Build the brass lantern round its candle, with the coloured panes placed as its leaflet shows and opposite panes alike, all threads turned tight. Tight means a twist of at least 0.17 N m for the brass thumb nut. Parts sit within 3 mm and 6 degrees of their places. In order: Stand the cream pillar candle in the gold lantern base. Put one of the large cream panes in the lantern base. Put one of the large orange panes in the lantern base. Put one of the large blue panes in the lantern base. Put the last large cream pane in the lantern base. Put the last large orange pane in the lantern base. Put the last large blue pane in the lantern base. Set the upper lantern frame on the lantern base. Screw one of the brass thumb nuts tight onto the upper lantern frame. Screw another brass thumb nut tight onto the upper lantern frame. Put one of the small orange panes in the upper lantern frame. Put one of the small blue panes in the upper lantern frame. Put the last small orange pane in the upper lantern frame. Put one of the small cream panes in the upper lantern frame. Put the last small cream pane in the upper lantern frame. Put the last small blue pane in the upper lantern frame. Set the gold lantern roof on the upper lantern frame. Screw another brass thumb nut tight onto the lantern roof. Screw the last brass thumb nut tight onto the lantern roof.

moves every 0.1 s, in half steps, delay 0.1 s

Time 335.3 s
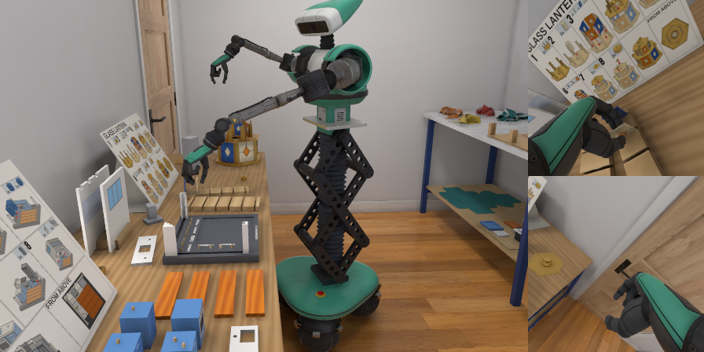C517 R444547803500600500401500484019t515524624i515571625m506543574r490540566l478539559e536528849 L443615604500600500599500513018t515470625i524437625m506437625r490460566l479461560e545537611

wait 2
Lt500497500i500502500m500503500
Lt500494500i500504500m500505500
Lm500505500
Lt500495500i500504500m500505500
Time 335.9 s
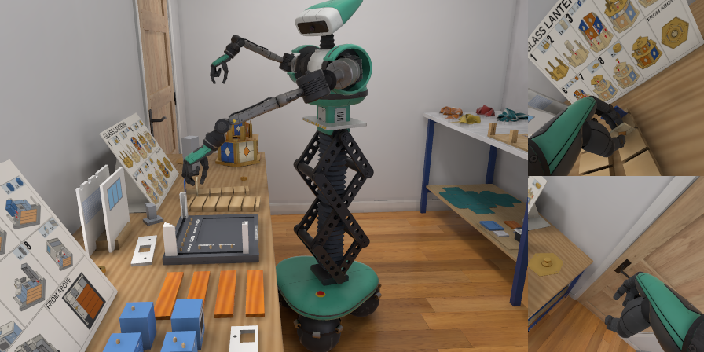C517 R444547803500600500401500484019t515524624i515571625m506543574r490540566l478539559e536528849 L442615604500600500599500513013t515467625i524439625m506439625r490460566l479461560e545537612

Lt500495500i500504500m500505500
Lt500495500i500504500m500505500
Lt500495500i500505500m500505500
Lt500500499i500505500m500500499
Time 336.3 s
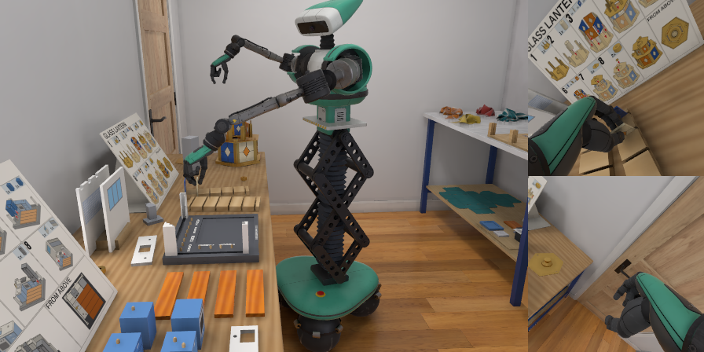C517 R444547803500600500401500484019t515524624i515571625m506543574r490540566l478539559e536528849 L442615604500600500599500513003t515462625i524443625m507445626r490460566l479461560e545537612

Lt500500499m500500499
Lt501489497i499502499m499505498r500500499l500500499
Lt502480494i498505498m499509497r500500497l500500497
Lt502475491i498507496m499511495
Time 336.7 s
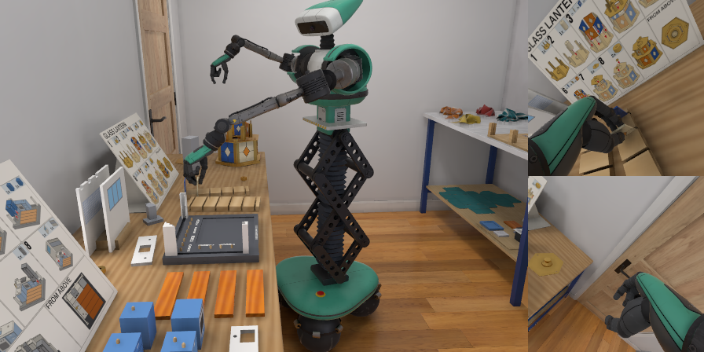C517 R444547803500600500401500484019t515524624i515571625m506543574r490540566l478539559e536528849 L442615604500600500599500513001t515462625i524446626m506446625r490460566l479461560e545537612

L500498500t502478491i498509496r500500497
L500482500i498510495m499512494r500500497l501499498
L500462500i498510496l501499498
L500444500r500500497l501499498
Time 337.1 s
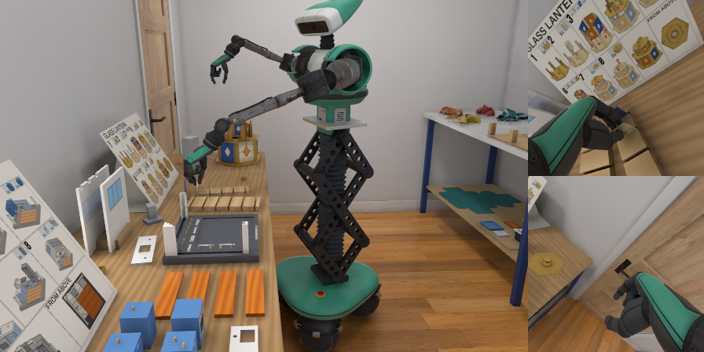C517 R444547803500600500401500484019t515524624i515571625m506543574r490540566l478539559e536528849 L442614604500600500599500512000t515459625i524445625m507446626r490460562l479460556e546536611

L500434500r500500497l500500498e514464491
L500436500
L500448500r500499497l500500498
L500472500
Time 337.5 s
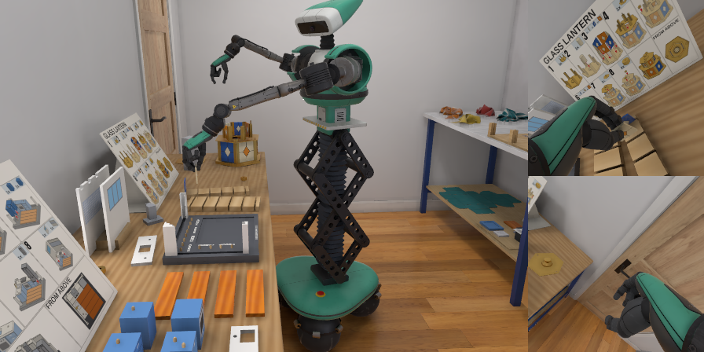C517 R444547803500600500401500484019t515524624i515571625m506543574r490540566l478539559e536528849 L442601604500600500599500513000t515459625i524445625m507446626r490460559l479460554e548530609

L500490500
Lr500499499l500499498
hold
Lr500502501
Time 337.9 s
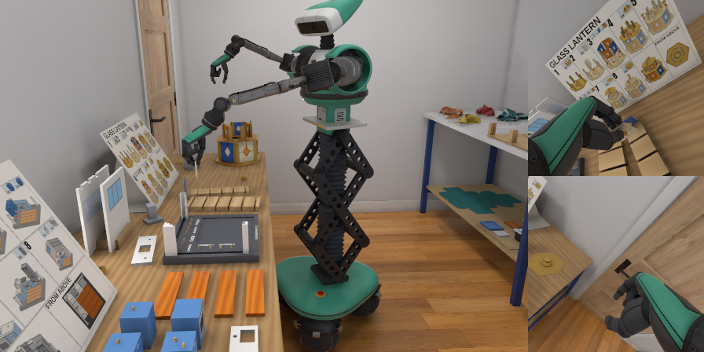C517 R444547803500600500401500484019t515524624i515571625m506543574r490540566l478539559e536528849 L442598604500600500599500512000t515459625i524445625m507446626r490459557l479459552e549529609

Lm499510495
hold
Lr500502501
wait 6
L502480501
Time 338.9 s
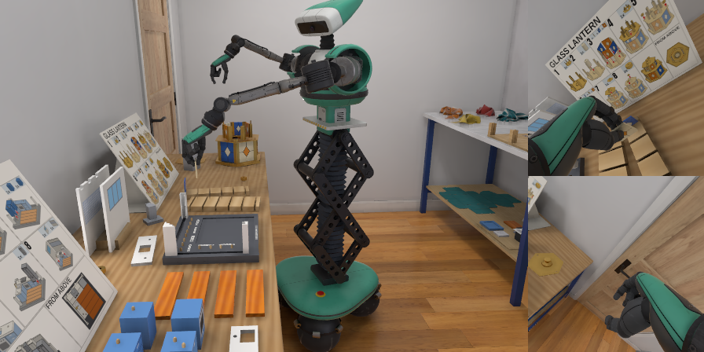C517 R444547803500600500401500484019t515524624i515571625m506543574r490540566l478539559e536528849 L442598604500600500599500512000t515459625i524445625m507446626r491463559l478458551e549529609

L502456507
L508430526500504500500
L516418549500508500500
L525422576500514500500e528462486
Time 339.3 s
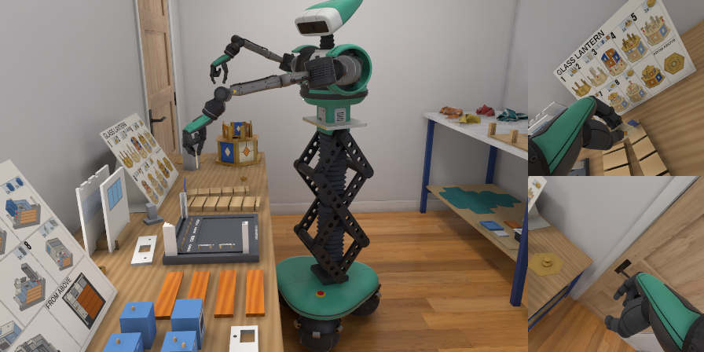C517 R444547803500600500401500484019t515524624i515571625m506543574r490540566l478539559e536528849 L444587608500600500599500510000t515459625i524445625m507446626r491463559l478458551e551526608

L534438598498518499500e527468490
L539456612498518499500e523476492
L540466617500520500500e515478496
L539470619501520498500
